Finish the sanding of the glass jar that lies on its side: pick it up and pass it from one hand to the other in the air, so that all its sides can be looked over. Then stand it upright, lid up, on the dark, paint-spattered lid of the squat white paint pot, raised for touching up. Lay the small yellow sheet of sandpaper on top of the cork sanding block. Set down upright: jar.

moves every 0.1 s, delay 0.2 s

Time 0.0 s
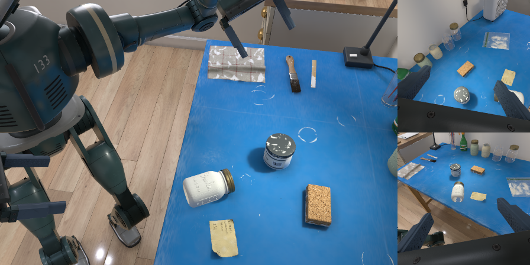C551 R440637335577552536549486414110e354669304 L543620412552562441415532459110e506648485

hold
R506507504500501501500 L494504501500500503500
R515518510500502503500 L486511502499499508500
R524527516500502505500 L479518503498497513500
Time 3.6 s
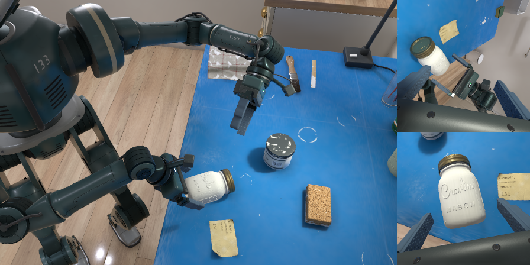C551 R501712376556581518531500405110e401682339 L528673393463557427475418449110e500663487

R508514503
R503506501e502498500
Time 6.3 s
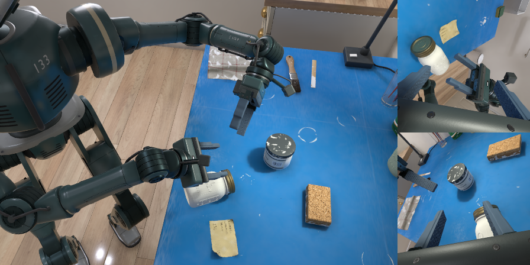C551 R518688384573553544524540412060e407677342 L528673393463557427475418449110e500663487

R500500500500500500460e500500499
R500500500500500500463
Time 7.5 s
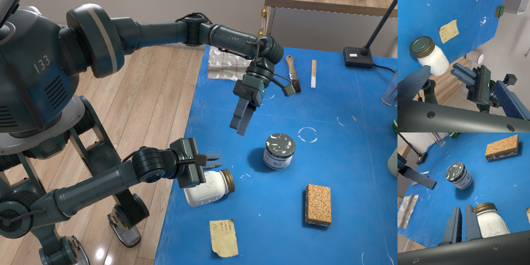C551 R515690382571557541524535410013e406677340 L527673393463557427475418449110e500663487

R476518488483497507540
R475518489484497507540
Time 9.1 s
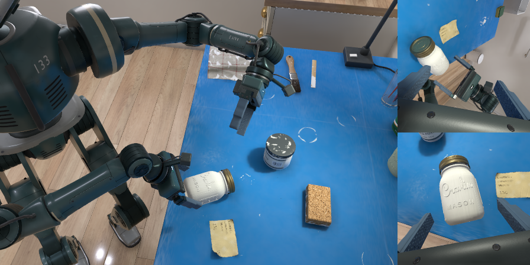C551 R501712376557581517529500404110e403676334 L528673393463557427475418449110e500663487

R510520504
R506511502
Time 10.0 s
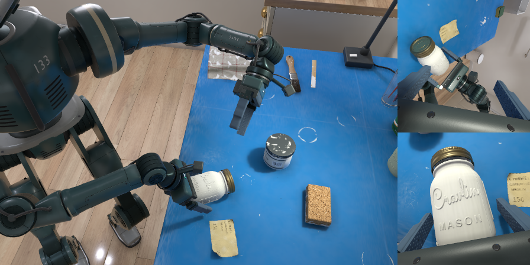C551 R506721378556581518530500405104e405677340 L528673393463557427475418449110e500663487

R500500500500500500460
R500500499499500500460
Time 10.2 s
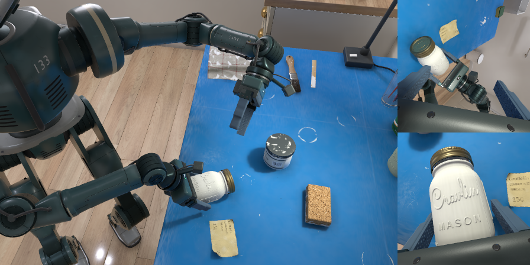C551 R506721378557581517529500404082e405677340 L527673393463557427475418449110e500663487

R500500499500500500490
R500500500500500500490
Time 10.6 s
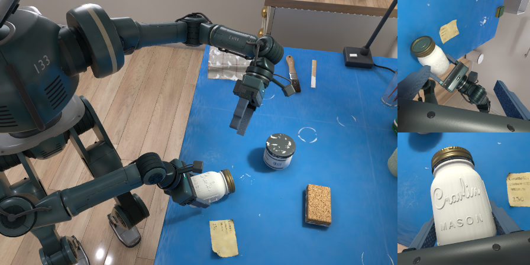C551 R506721378557581518529500404076e405677340 L528673393463557427475418449110e500663487

R504466502504501498500
R508459506510502496500
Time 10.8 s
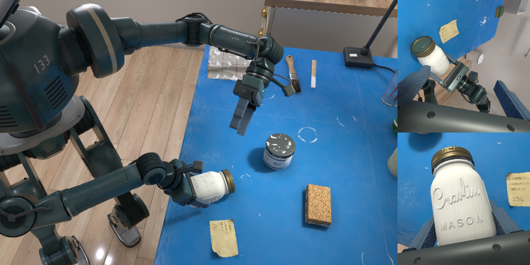C551 R506719378556581517529500404076e406676339 L528673392463557427475418449110e500663487

R511461506514502494500
R513467507515502493500
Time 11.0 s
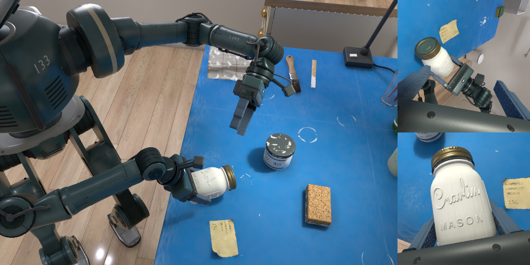C551 R507712379558579520528503404076e407674338 L528673393463557427475418449110e500663487

R513474506515503493500
R513476506516503494500
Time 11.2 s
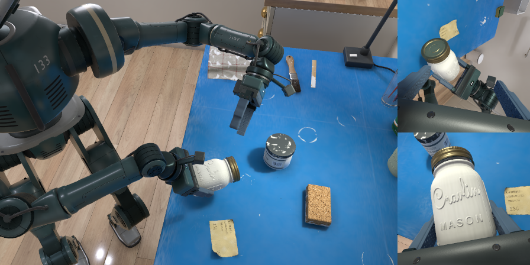C551 R510703380562574527527513405076e407674338 L528673393463557427475418449110e500663487

R513476506516503494500
R513476506515503493500
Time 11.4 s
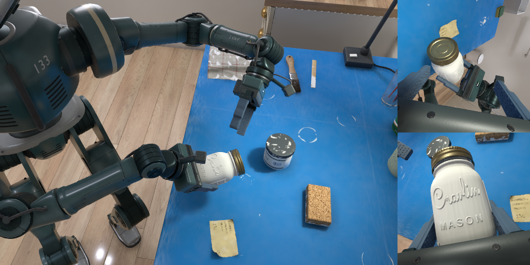C551 R512699381565569532526520406076e407674338 L528673393463557427475418449110e500663487

R511479505513503494500
R509483503510503495500
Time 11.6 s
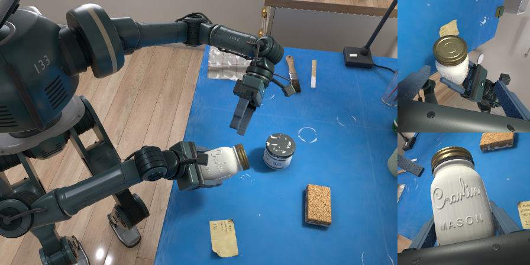C551 R515694382568562539525530408076e407675339 L528673392463557427475418449110e500663487

R506488502507502497500
hold
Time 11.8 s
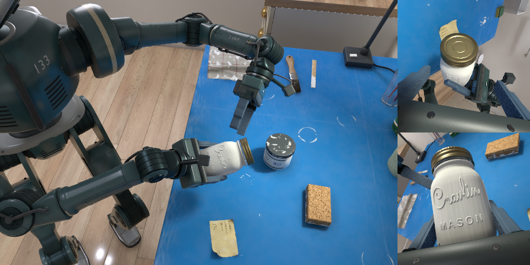C551 R517690384572555543525538411076e407676340 L528673393463557427475418449110e500663487

hold
hold
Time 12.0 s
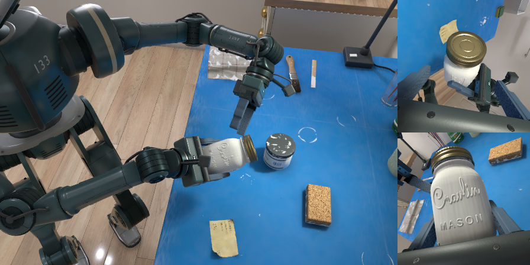C551 R519687384574550545524543413076e407676341 L528673393463557427475418449110e500663487

L495508490
L491517480
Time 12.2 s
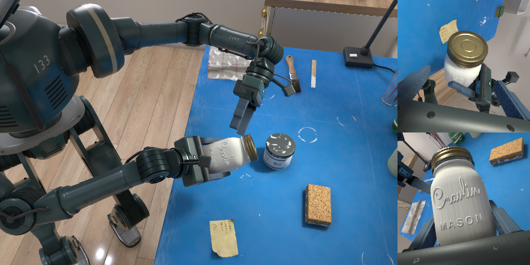C551 R519687384574550545524543413076e407676341 L528673393463557427475418449110e500663487

L489521475500499501500
R500499500500500499500 L488520476
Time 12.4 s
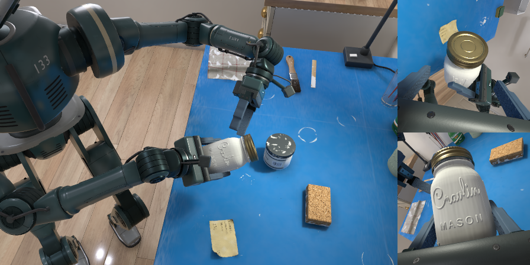C551 R519687384574550545524543413076e407676341 L526676390463557427475418449110e501663486

L490517479
L493513484
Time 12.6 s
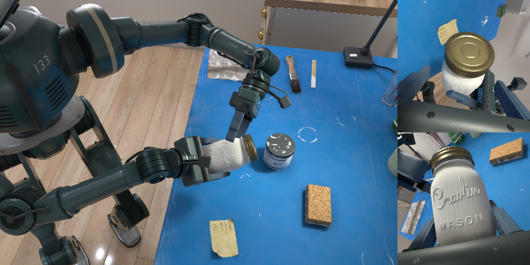C551 R519687384574550545524543413076e407676341 L524680384463557426476418449110e502662485

L496507491
hold
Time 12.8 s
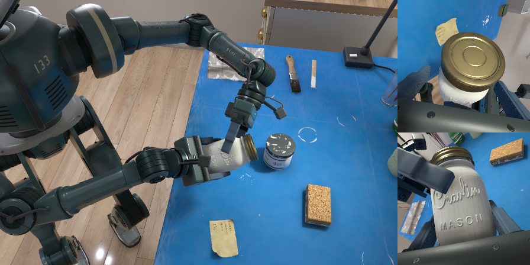C551 R519687384574550545524543413076e407676341 L522683381463557426476418449110e503662484

L500500500
hold
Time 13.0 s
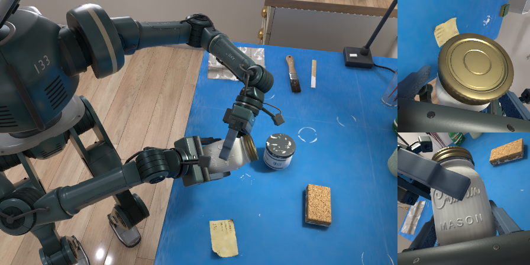C551 R519687384574550545524543413076e407676341 L521685378463557426476418449110e503661483

L500500500500500500460
L500500500500500500460
L500500500500500500460
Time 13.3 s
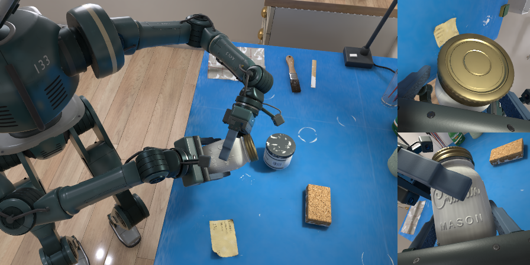C551 R519687384574550545524543413076e407676341 L521685378463557426476418449110e503662483

L500500501500500500460
L500500501500500500460
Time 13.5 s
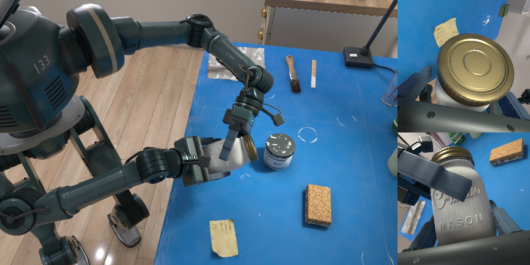C551 R519687384574550545524543413076e407676341 L521685378463557426476418449095e503662483

L500500500500500500460
L500500500500500500490
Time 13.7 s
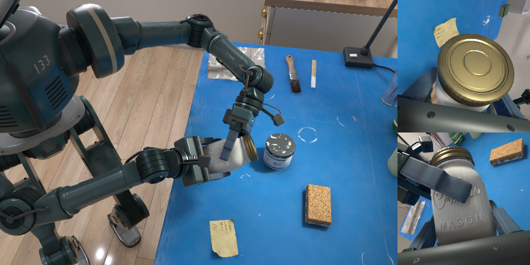C551 R519687384574550545524543413076e407676341 L521685379463557426476418449081e503662483

L500500500500500500490
L499500500500500500490
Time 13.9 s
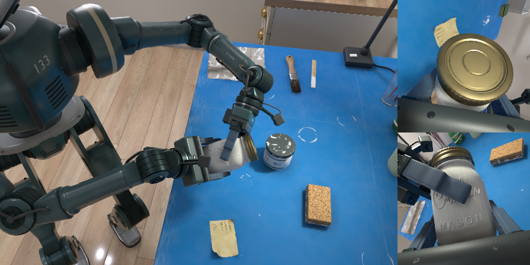C551 R519687384574550545524543413076e407676341 L521685379463556426476417449078e503662483

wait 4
R500500500500500500534
L500500500
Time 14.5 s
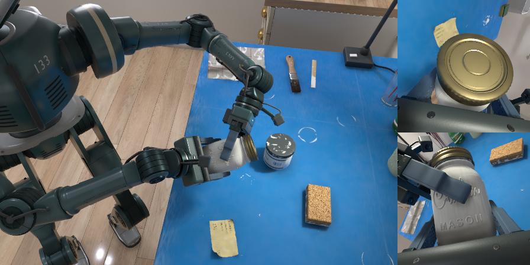C551 R519687384574550545524543413076e407676341 L521685379463556426476417449078e503662483

R500500500
hold
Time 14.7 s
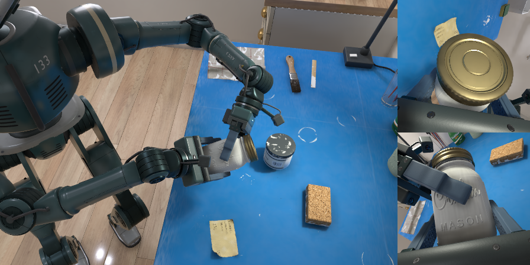C551 R519687384574550545524543413083e407676341 L521685379463557426476418449078e503662483

hold
hold
